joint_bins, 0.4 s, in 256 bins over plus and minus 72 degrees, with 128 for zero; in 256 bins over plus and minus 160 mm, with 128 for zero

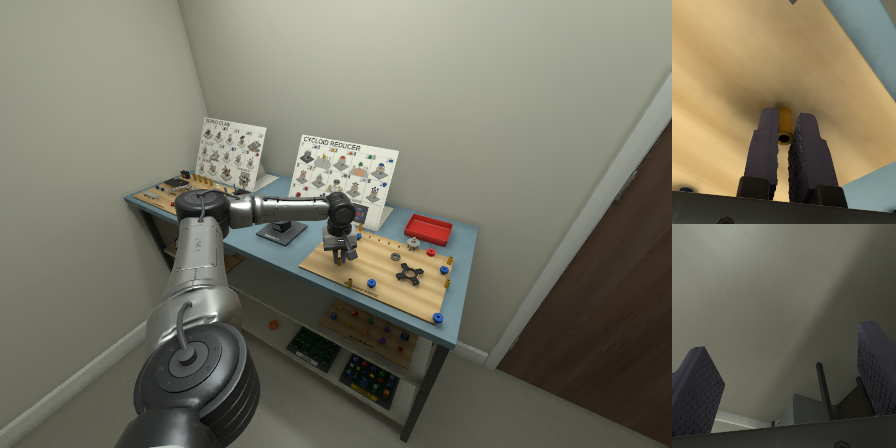R joints -8 112 26 114 -63 96 -148, 377 -427 292, 0 0 -100, 0 -100 0, 94. L joints 90 112 -99 103 88 -81 -98, 241 676 43, 0 0 -100, -100 -2 0, 12. Torso joints 293. Base. Head 84 35. Camera 169 88 580, 9 82 -57, 99 -10 0

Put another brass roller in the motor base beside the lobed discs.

128 128 128 128 128 128 128 255 131 132 140 125 130 114 130 24 128 128 128 128 128 128
